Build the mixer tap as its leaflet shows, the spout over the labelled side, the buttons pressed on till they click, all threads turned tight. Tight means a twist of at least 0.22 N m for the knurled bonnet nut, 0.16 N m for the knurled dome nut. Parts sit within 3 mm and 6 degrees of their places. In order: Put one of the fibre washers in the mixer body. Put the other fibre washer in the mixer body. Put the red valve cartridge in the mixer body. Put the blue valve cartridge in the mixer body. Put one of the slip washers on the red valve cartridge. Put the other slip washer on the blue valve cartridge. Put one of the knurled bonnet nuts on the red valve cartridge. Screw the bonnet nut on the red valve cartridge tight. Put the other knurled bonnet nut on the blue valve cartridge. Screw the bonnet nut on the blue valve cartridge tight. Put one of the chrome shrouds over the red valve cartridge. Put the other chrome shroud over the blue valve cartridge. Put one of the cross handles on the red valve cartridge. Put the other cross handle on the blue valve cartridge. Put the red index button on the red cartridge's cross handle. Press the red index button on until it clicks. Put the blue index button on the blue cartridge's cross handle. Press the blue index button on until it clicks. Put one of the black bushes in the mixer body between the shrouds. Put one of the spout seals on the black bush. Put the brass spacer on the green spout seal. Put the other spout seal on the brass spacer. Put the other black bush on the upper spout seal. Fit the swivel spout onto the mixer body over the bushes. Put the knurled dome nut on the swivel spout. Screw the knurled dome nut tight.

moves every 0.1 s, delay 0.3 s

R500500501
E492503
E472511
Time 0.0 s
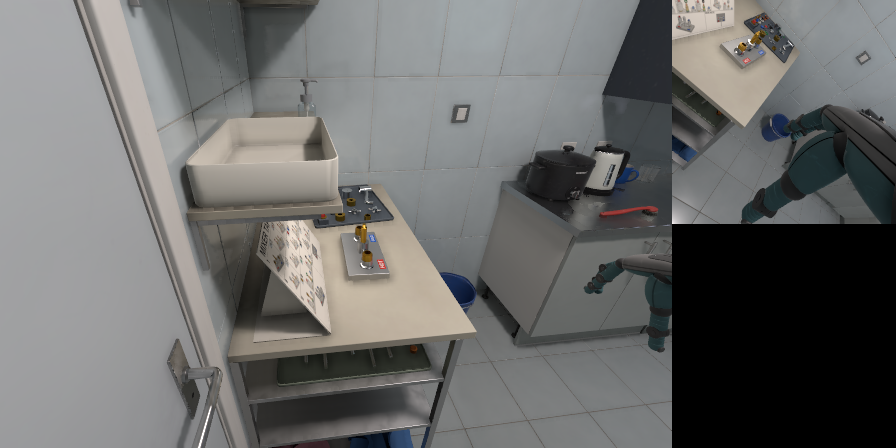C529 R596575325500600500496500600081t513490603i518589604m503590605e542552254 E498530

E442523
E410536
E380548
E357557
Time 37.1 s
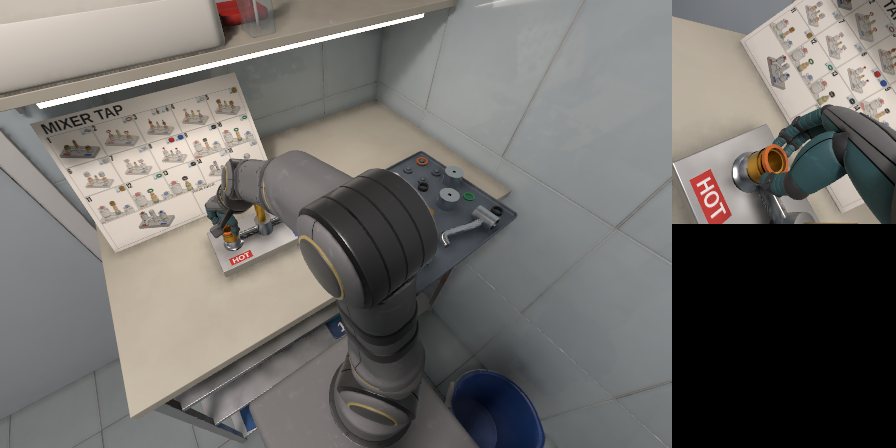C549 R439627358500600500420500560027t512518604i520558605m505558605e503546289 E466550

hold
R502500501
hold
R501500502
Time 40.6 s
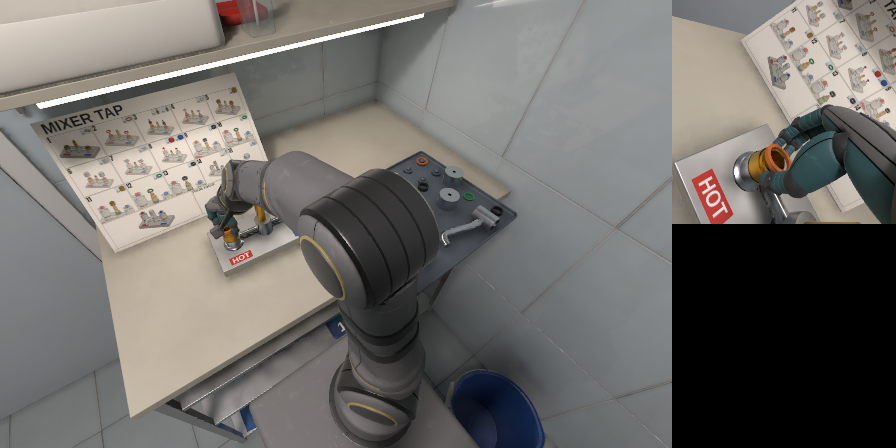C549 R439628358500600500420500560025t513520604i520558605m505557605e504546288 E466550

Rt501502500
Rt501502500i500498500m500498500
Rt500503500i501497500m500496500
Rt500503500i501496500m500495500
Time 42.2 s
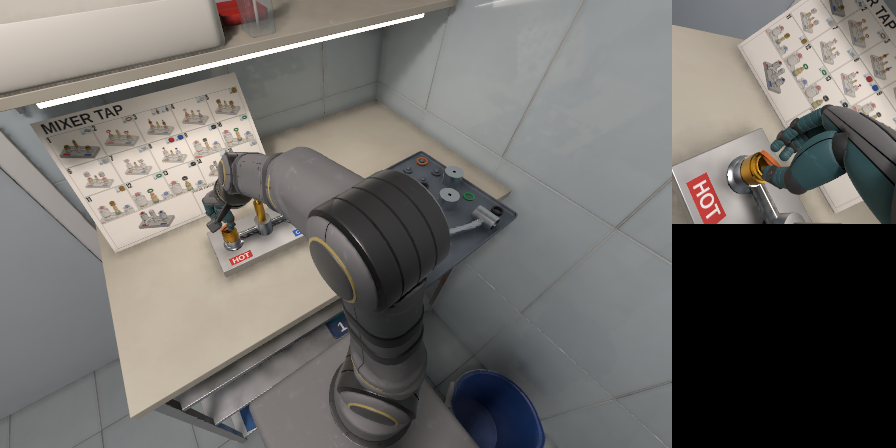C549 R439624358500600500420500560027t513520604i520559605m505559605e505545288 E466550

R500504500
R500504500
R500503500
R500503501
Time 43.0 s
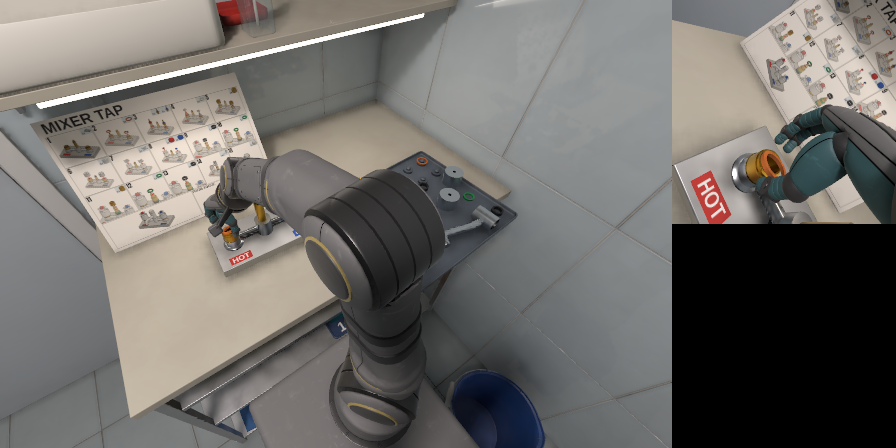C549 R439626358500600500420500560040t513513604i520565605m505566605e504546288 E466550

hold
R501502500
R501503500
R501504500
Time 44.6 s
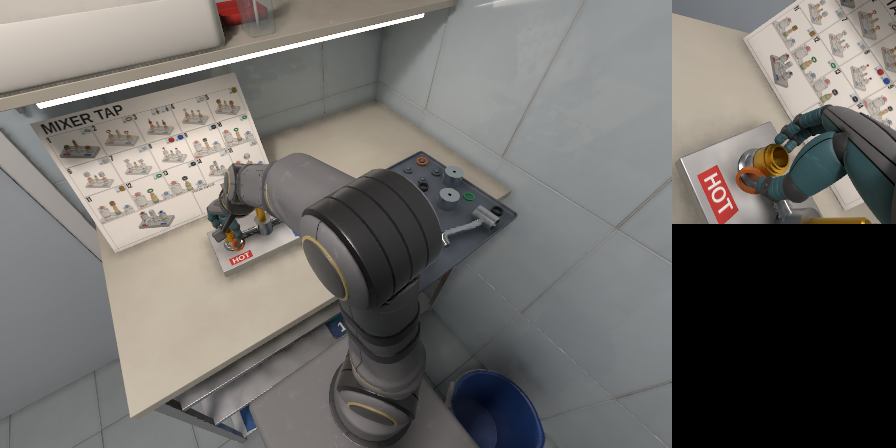C549 R439629357500600500420500560040t513513604i520565605m505566605e504546288 E466550

R497501503t500491500i500509500m500509500
R495503504t500489500i500511500m500510500
R494505504m500508500
R495507504
R496508503
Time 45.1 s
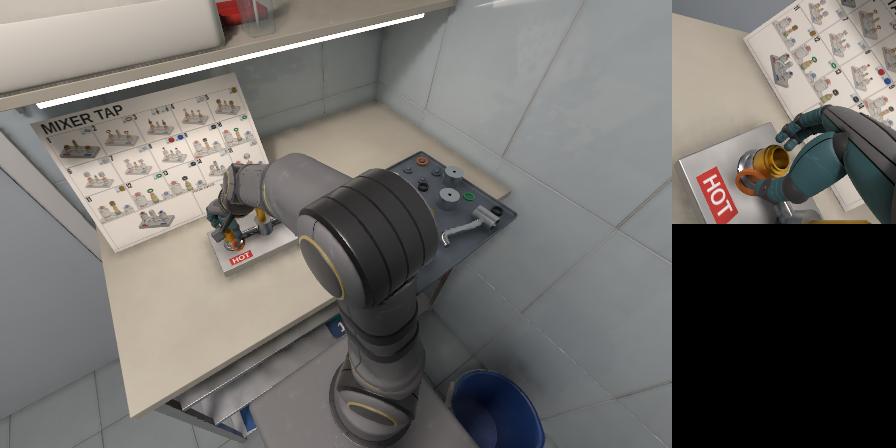C549 R438629357500600500420500560054t513507604i520573605m505573605e503546289 E466550

R498510502
R499510501
R500510501
R500509501
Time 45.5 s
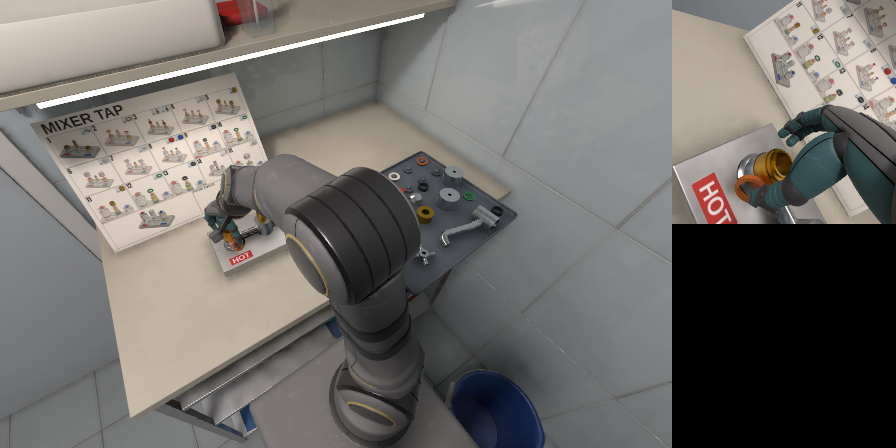C549 R437632358500600500420500560062t513502604i520577605m505576605e500547290 E466550

R500507501
R500505501
R499504501
hold
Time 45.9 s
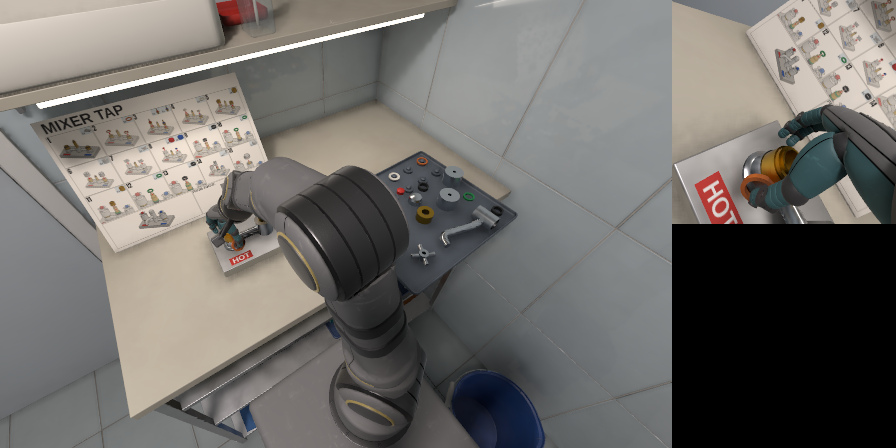C549 R437635359500600500420500560062t513502604i520577605m505576605e498547291 E466550

hold
hold
hold
hold
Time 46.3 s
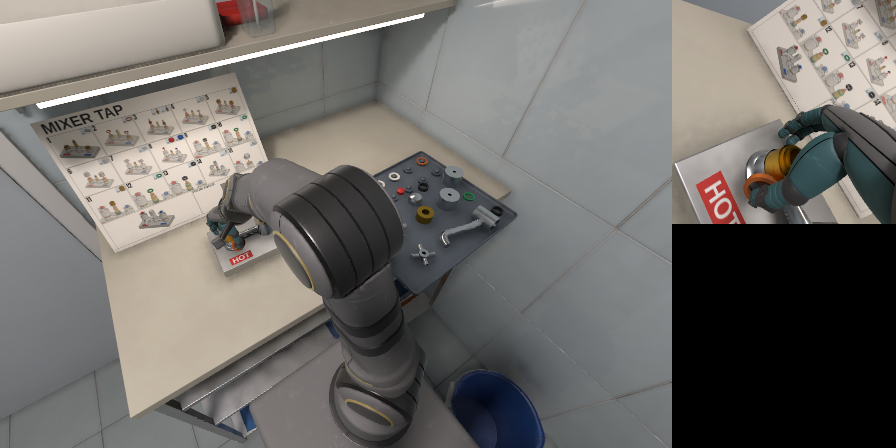C549 R437636359500600500420500560062t513502604i520577605m505576605e498547291 E466550

hold
R501500501
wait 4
R500501501
R500502501
hold
hold
hold
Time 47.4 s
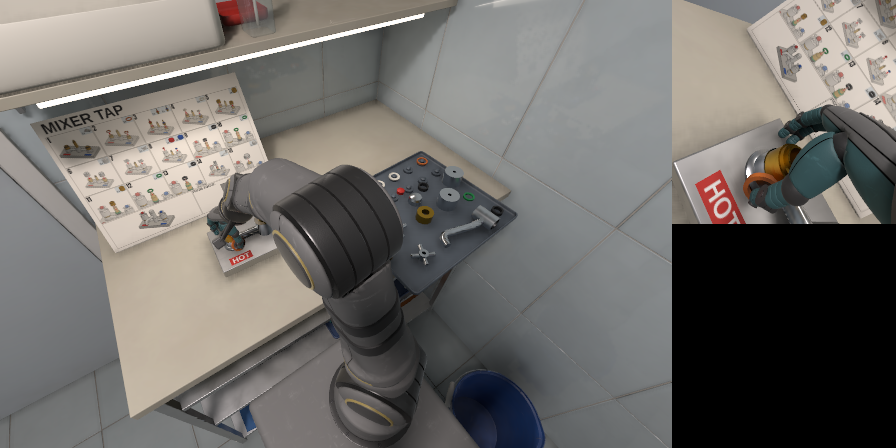C549 R437637359500600500420500560062t513502604i520577605m505576605e498548292 E466550

R500501500
hold
hold
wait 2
R501501500
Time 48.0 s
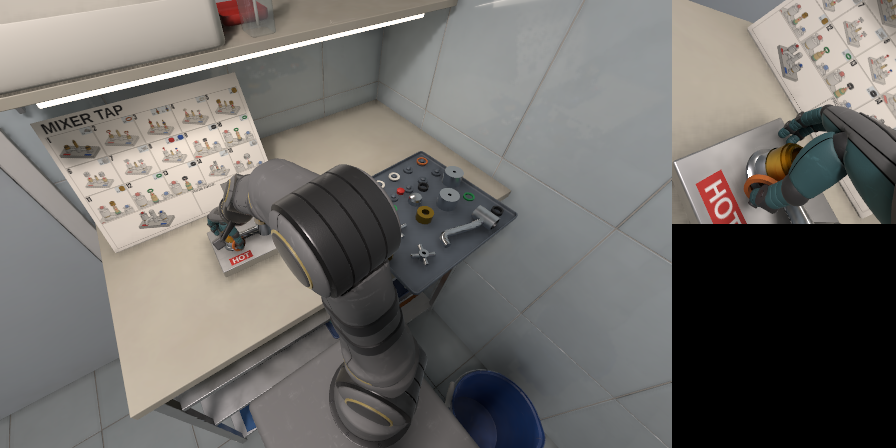C549 R437637359500600500420500560062t513502604i520577605m505576605e497548292 E466550

Rt500500501
R502500499
R503500498
R504500497
R505501497
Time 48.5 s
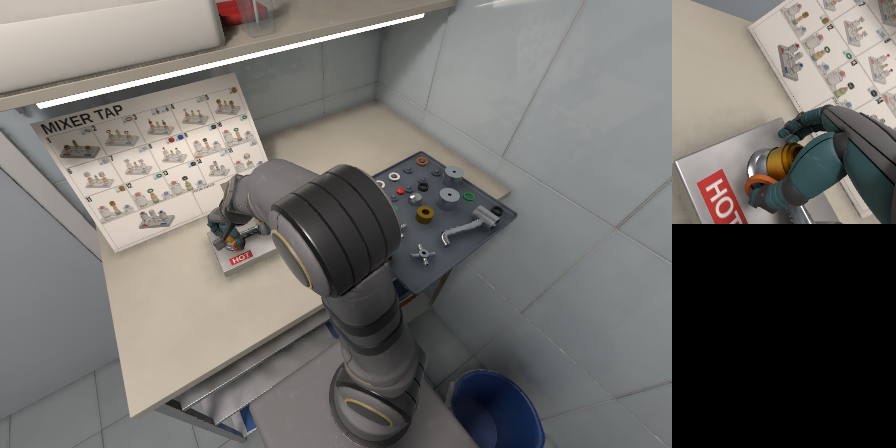C549 R437637359500600500420500560062t513502605i520577605m505576605e497548292 E466550

R505500497
R506500497t500500499
R506499497
R506500497
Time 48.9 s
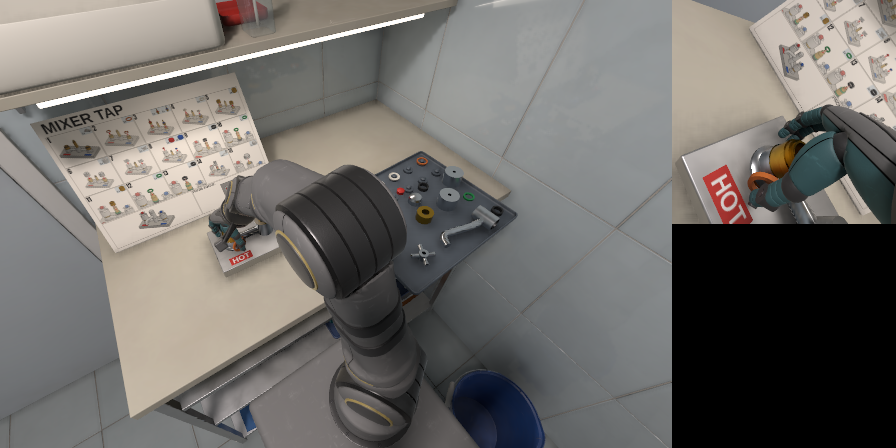C549 R438637358500600500420500560062t513502605i520577605m505576605e499547291 E466550

R505500497
R504500498
R503500498
R503500499
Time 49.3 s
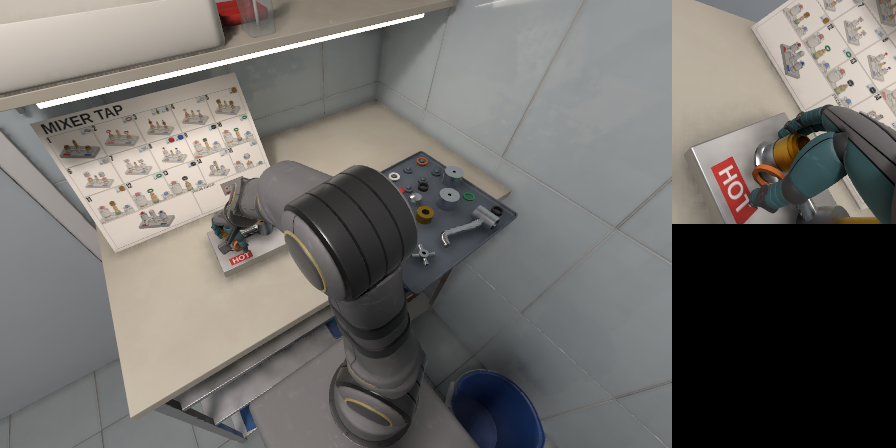C549 R440637356500600500420500560062t513502604i520577605m505576605e501547290 E466550

R502500499
hold
hold
hold
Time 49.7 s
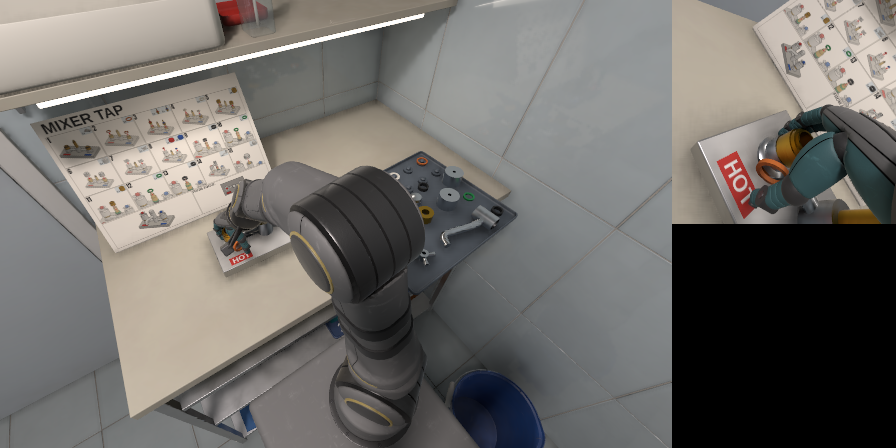C549 R441637356500600500420500560062t513502604i520577605m505577605e502546290 E466550

R500497501
R499493502
R498488502
R498485502
R498484502
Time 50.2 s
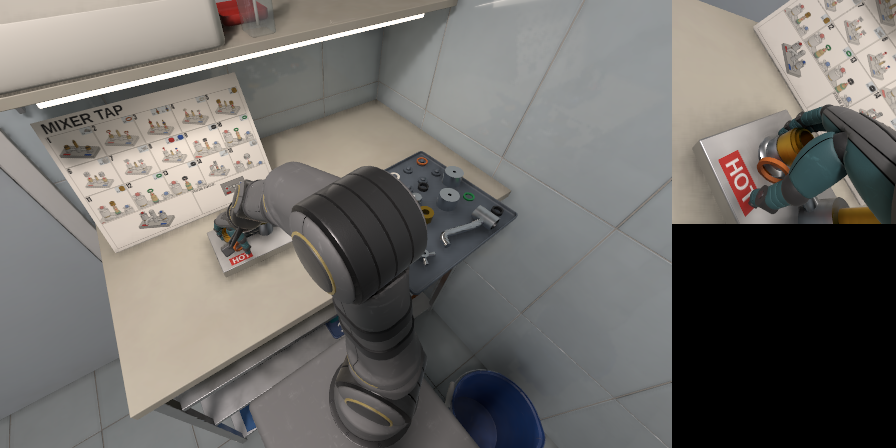C549 R441637356500600500420500560063t513502604i520577605m505577605e502546290 E466550

R497484503
R495487505
R493490506
R491493507
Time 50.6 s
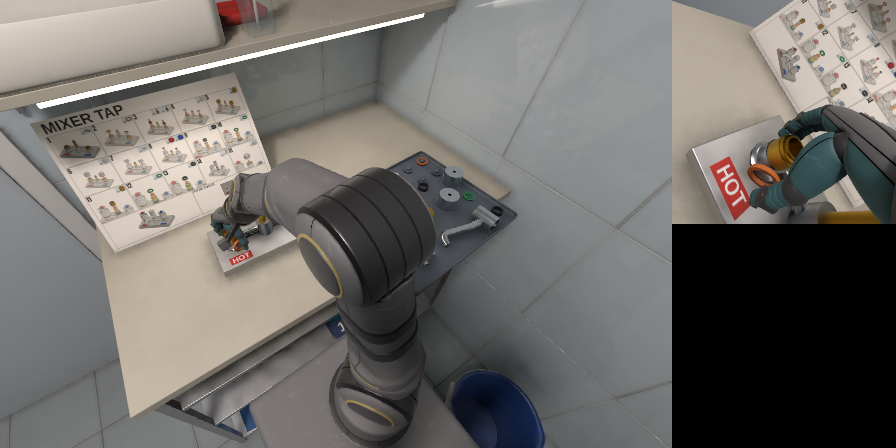C549 R440632356500600500420500560062t513502604i520577605m505577605e504546289 E466550

R491496506
R492498506
R495500504
R497502503
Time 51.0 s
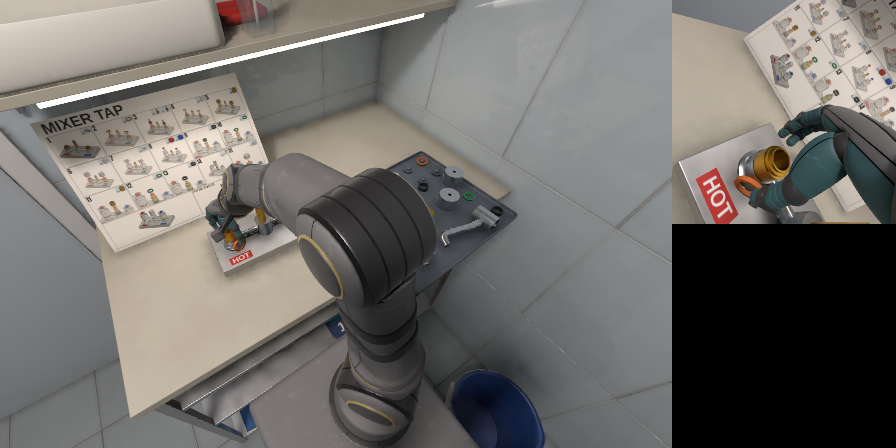C549 R438629358500600500420500560062t513502604i520577605m505577605e502546289 E466550

R498503502
R499503502
R500503501
hold
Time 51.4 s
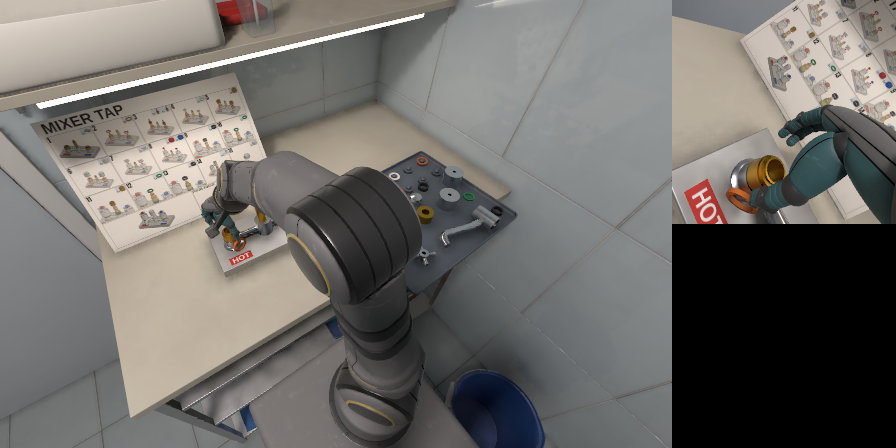C549 R436629359500600500420500560062t513502604i520577605m505577605e500547290 E466550

R501501500
R502501499
R503501499
R504501498t500501501
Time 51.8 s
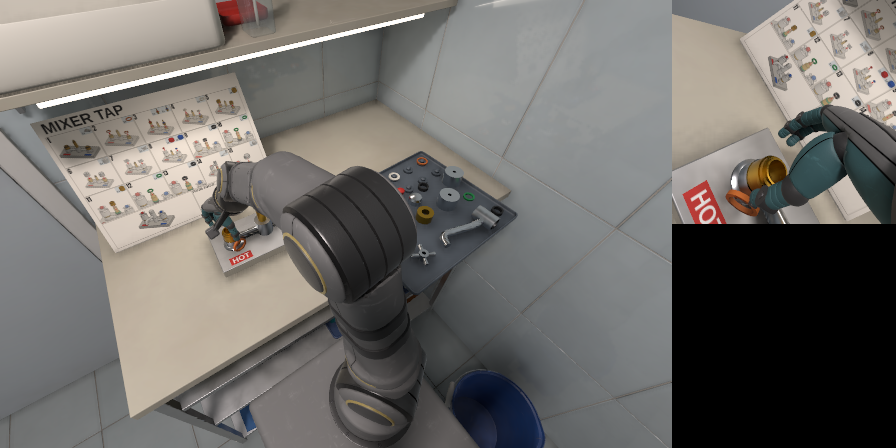C549 R436630359500600500420500560063t513501604i520577605m505577605e500547290 E466550

R504501498
R504500498t500502501
R504499498
R504498497t500503500
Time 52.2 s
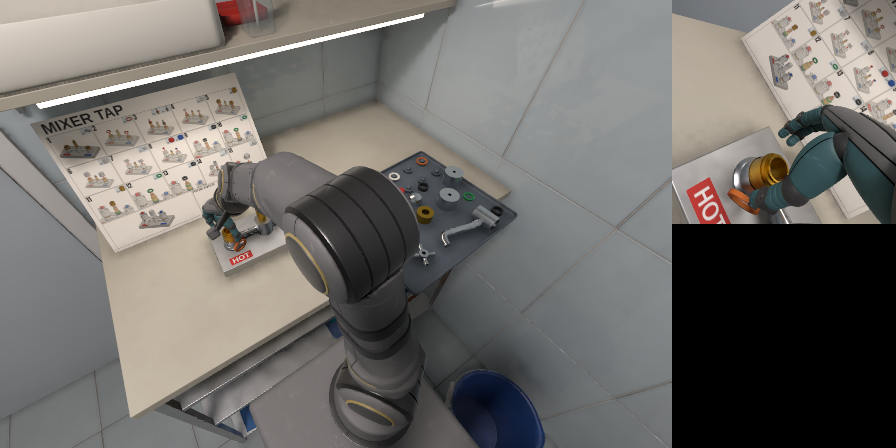C549 R437630359500600500420500560064t513500604i520577605m505577605e501546290 E466550

R504497497
R503497498t500500499
hold
R501499501t500499500
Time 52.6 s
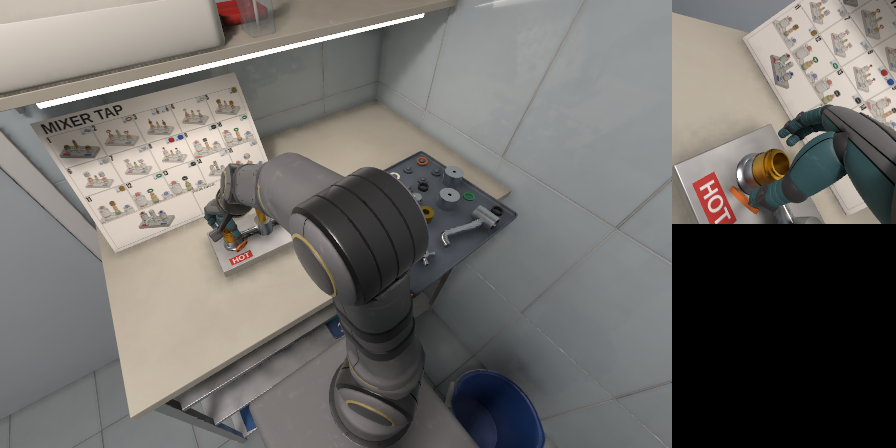C549 R438630358500600500420500560061t513503605i520577605m505577605e503546289 E466550

Rt500499500
hold
hold
R500494501
R500488500
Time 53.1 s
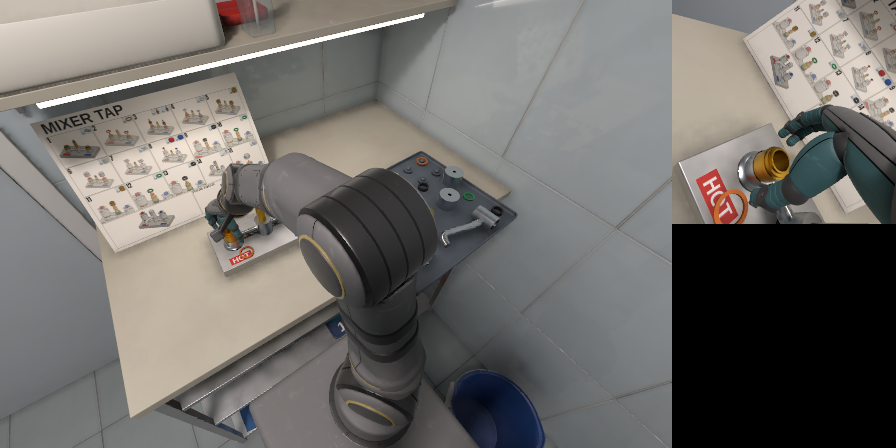C549 R438629357500600500420500560062t513502604i520577605m505577605e503546289 E466550

R500484500
R501485500
R501489501
hold
hold
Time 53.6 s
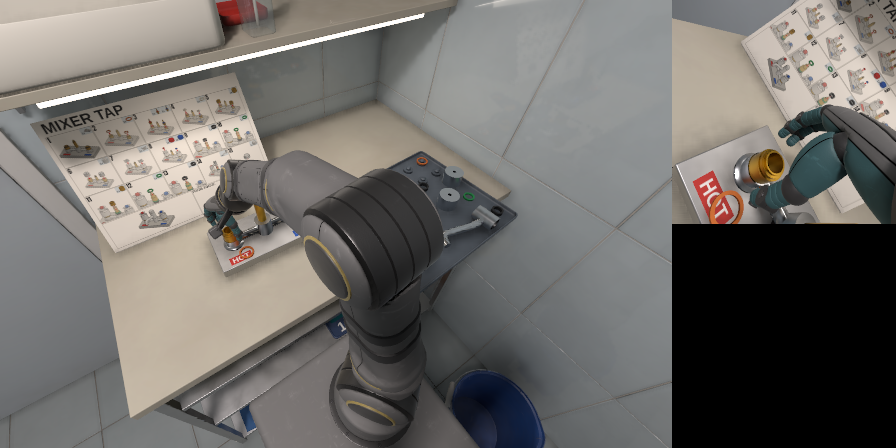C549 R438626357500600500420500560062t513502604i520577605m505577605e505545288 E466550

hold
hold
Rm500499500
Rt500497500i498504500m499489497
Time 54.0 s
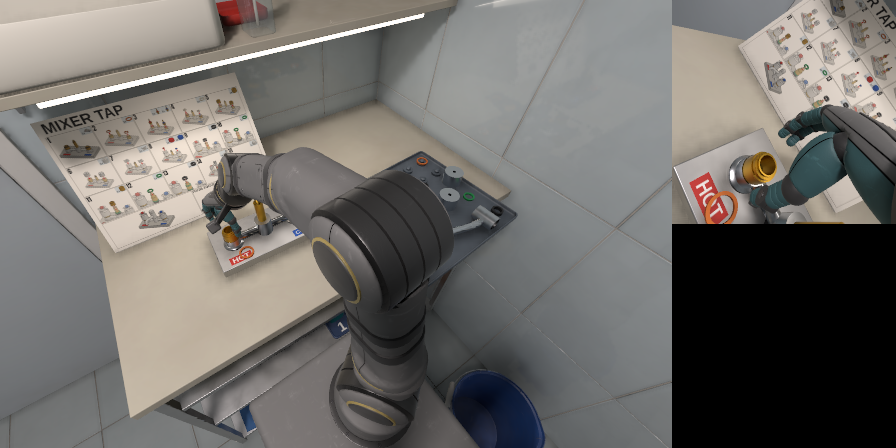C549 R439624357500600500420500560062t513502604i520577605m505577605e506545288 E466550

Rt500493500i495508500m499470485
Rt500489499i494510499m500465469
Rt500490499i494508498m501472461
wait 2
Ri500501500
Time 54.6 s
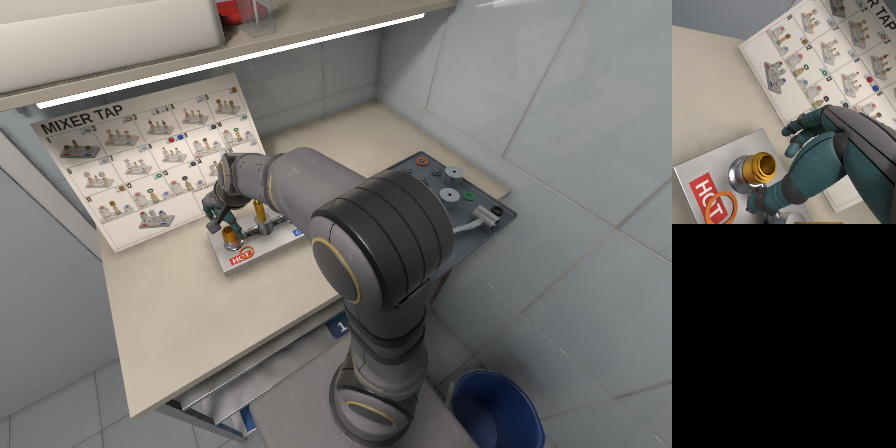C549 R439624357500600500420500560059t513494604i515586605m504544584e506545288 E466550

hold
Rt500501500i500497501
R500499500500502500500t500506501i500488497
R500498500500504500500t501509499
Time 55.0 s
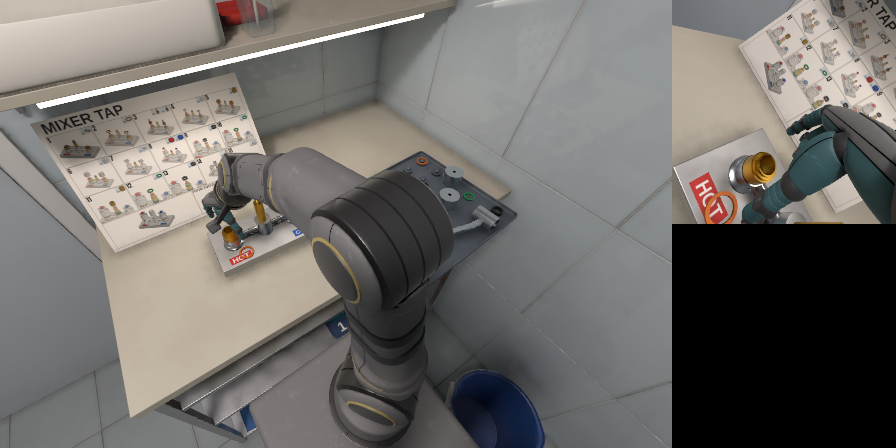C549 R439624357500600500420500560061t512490603i513589604m505537563e506545288 E466550

R500497500500507500500t500512494i500488489
R502497499500511500500t500513488i500489489
R504497498499515500500t500511488i500493493
R505498497499519500500t500504493i500497496
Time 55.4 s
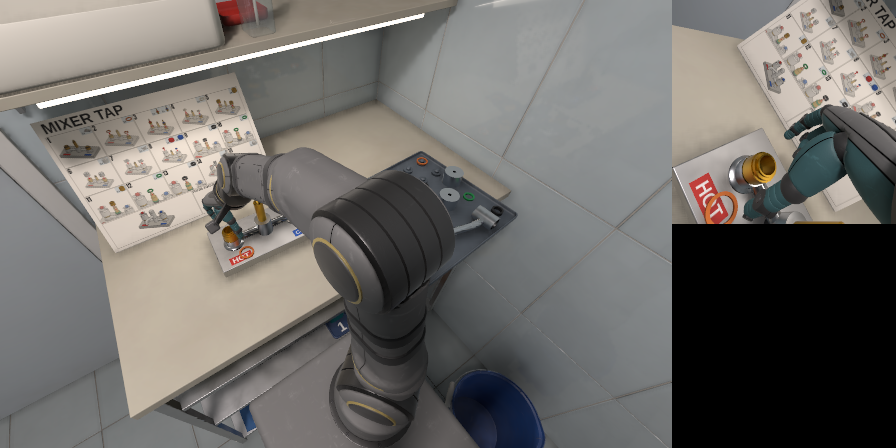C549 R439623357500600500422500562048t513497604i513577602m505537563e506545287 E466550

R505499497500522500500t500504496i500498498
R506500497500524500500t500502500i500499499m500500499
R506501497501525500500t500499500
R507502497500525500500t499501500i500498500
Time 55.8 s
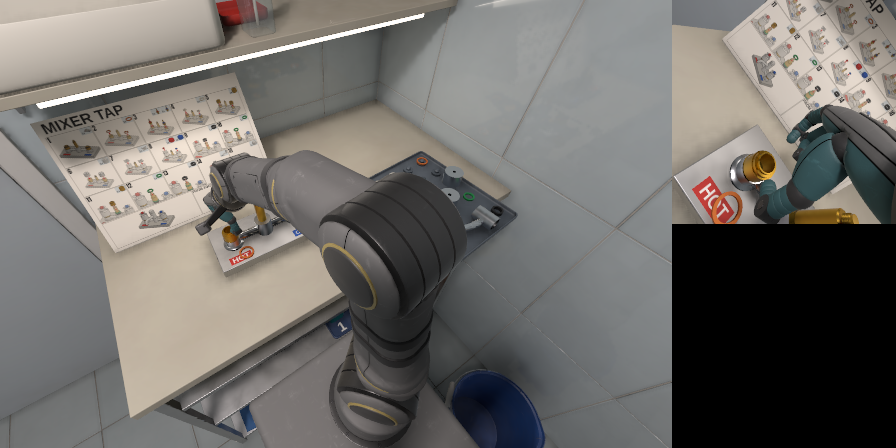C549 R440622356500600500433500574032t513508592i513568592m505537563e509545286 E466550

R506502497501525500500t500506499i501493498m500500498
R506503497500525500500t501511498i502489497m500500497
R506504496500525500500t500501499i500502500m500500501
R507504496500526501500
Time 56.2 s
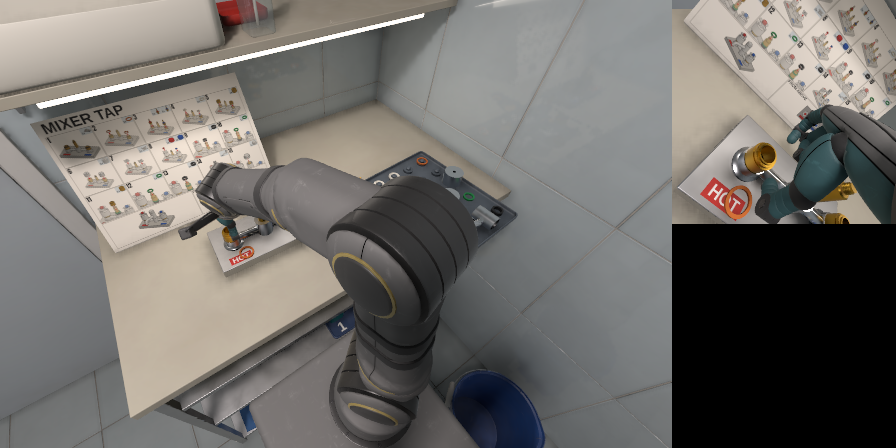C549 R442623355500600500456500590030t513510592i513567592m505537562e509545285 E466550

R507505496500525500500
R507505496500525500500
R506507496500525500500
R506507496500525500500
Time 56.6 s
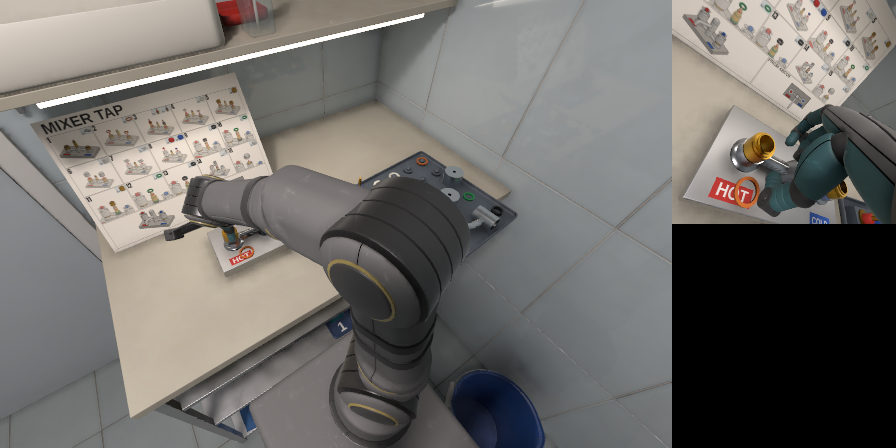C549 R444624353500600500484500599025t513513591i513566591m505537562e508545285 E466550

R506508496500525500500
R506509497500524500500
R506510497500522500500
R505511498500520500500
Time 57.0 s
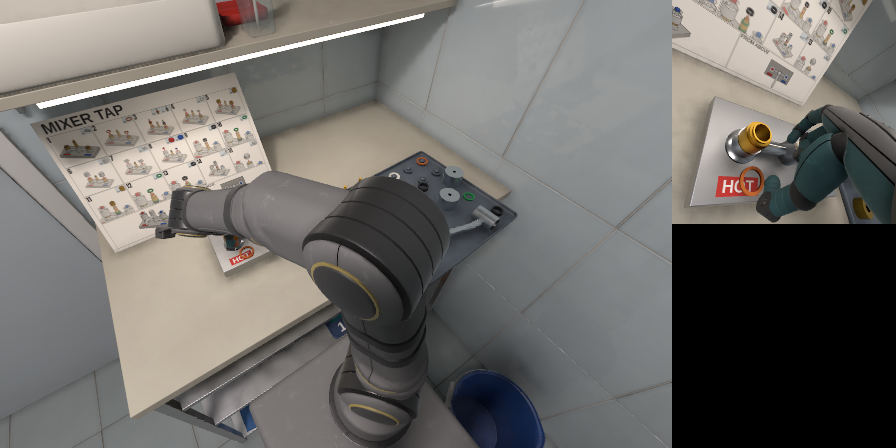C549 R446627352500600500512500599028t513512591i513567591m505537563e503546286 E466550

R504511498500516500500
R502510499500513500500
R502510500500508500500
R501511500
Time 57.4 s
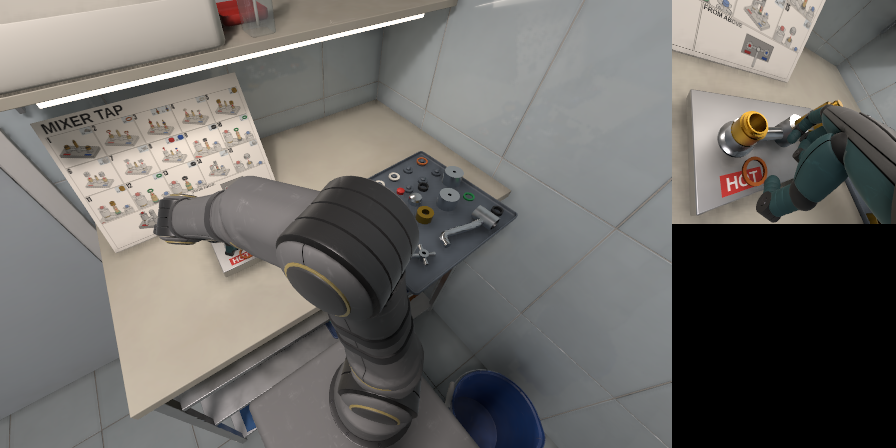C549 R448630351500600500537500593028t513512591i513567591m505537563e498547287 E466550

R501509501500502500500
hold
hold
hold
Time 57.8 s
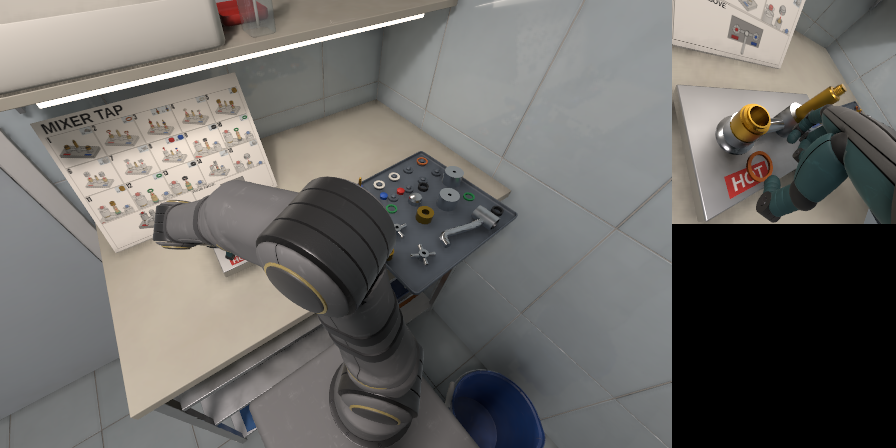C549 R448633350500600500545500589028t513512591i513567591m505537563e495548288 E466550

R500503500
R500506500
R500512501
R500515501
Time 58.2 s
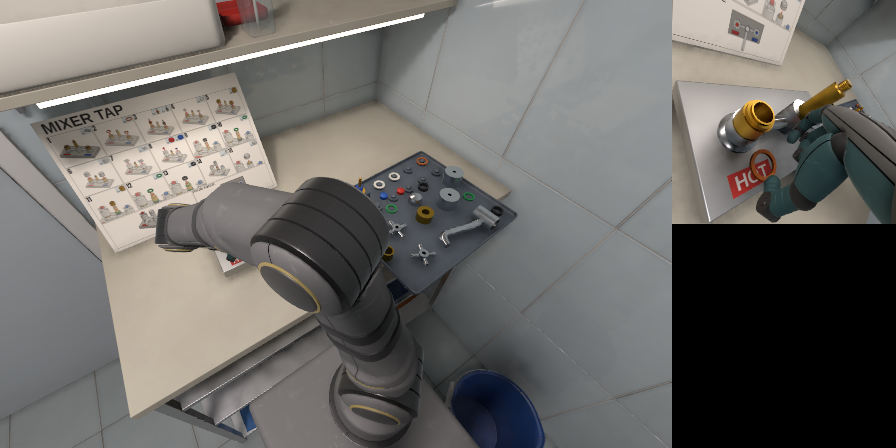C549 R448634350500600500546500589028t513512591i513567591m505537563e495548288 E466550

R500516501e489504499
R500513501
R500508500
hold
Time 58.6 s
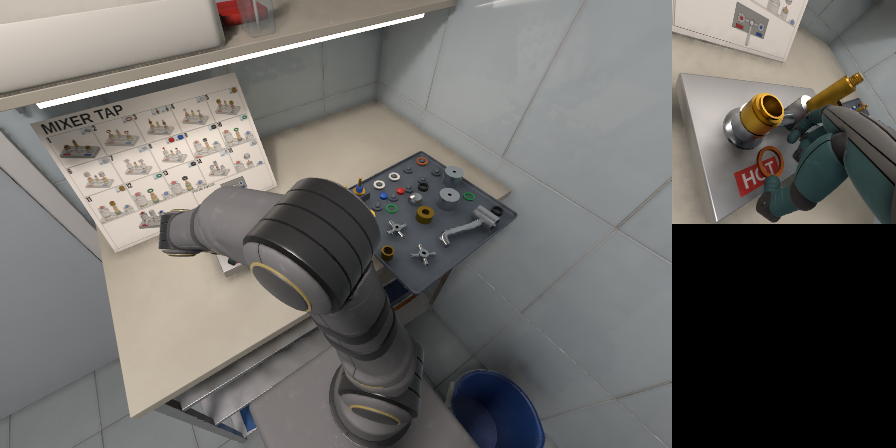C549 R448639350500600500546500589028t513512591i513567591m505537563e492549288 E466550

hold
hold
R500500501
R500501501
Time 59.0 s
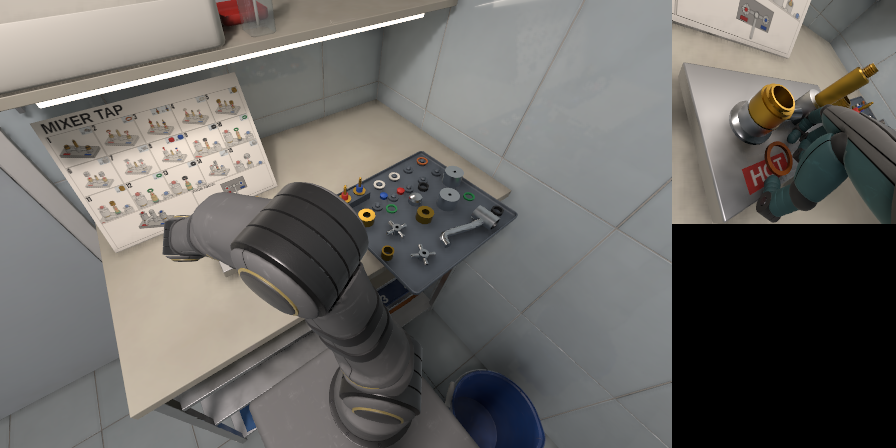C549 R448641350500600500545500589028t513512591i513567591m505537563e491549288 E466550

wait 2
Rt501503500i500497500
Rt501505500i500495500
hold
Ri501495500
Ri500495500
Rt500501500
Rt500496500i501496501
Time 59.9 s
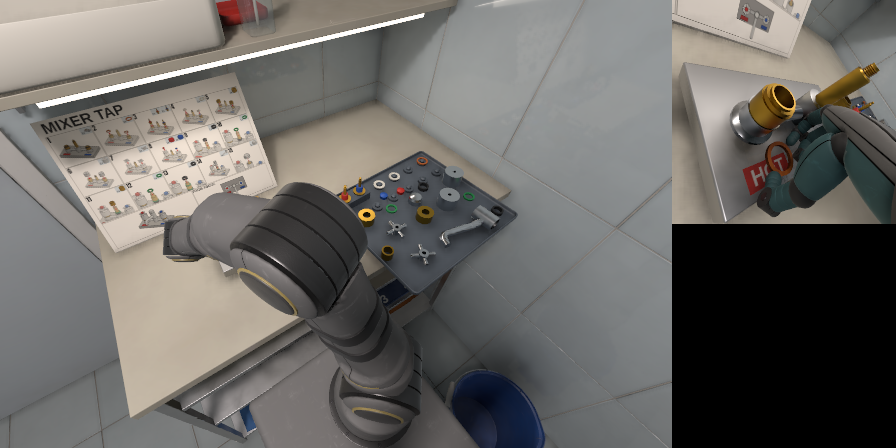C549 R448641350500600500545500589021t513516590i514562591m505537563e491549288 E466550

Rt500498500i500500501
Rt500501500i500498500m500500499
Rt500505499i500497499m500500497
R500499501
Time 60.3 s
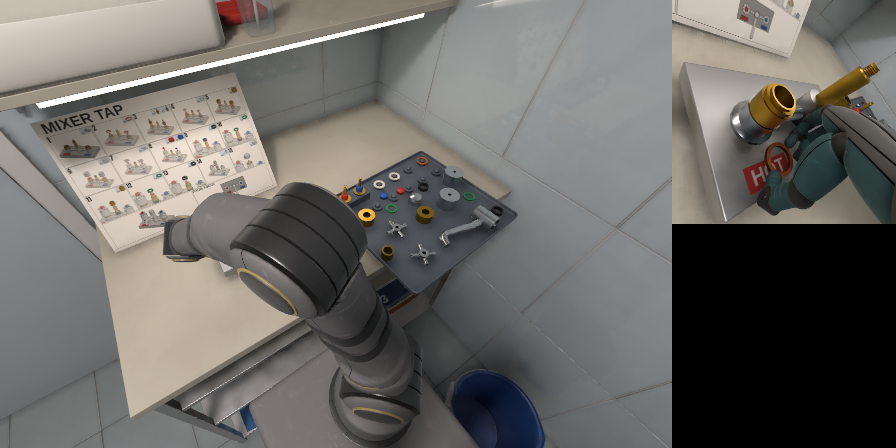C549 R448641350500600500545500589020t513515591i514558591m505537563e491549288 E466550

R501494501t501504499i501496499m500500497
R501487501m500500497
R501479501t500503499
R500473500m500500497
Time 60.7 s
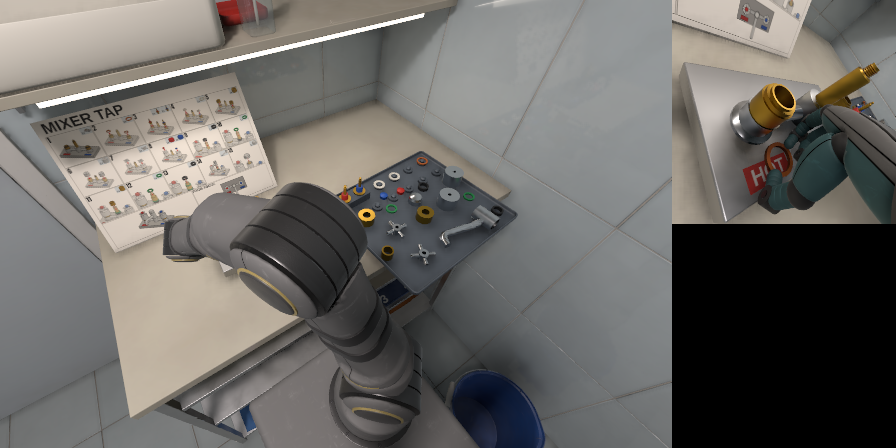C549 R448641350500600500545500589017t514518590i514558591m505537560e491549288 E466550

R500474501499498500500
R500478501499495500500
R499483502500491500500t500502499m500500498
R498486503500486500500
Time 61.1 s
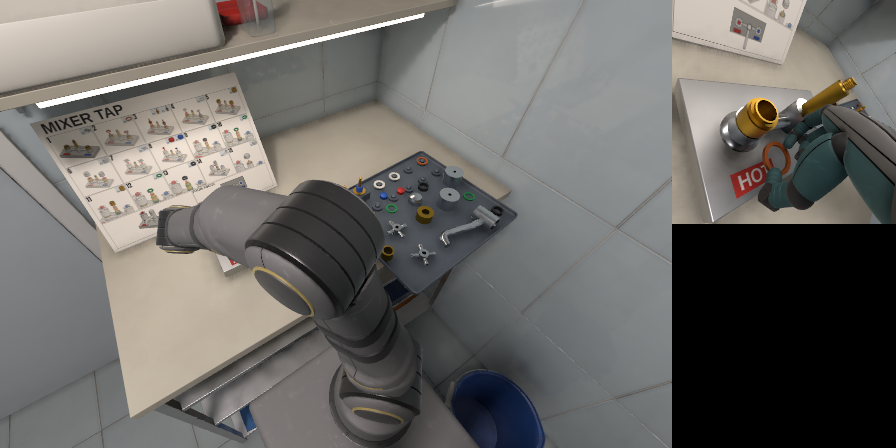C549 R448633350500600500545500589016t514519591i515558592m505537556e495548287 E466550

R497488504500482500500
R496489504500479500500
R495491505500476500500
R495492505500475500500
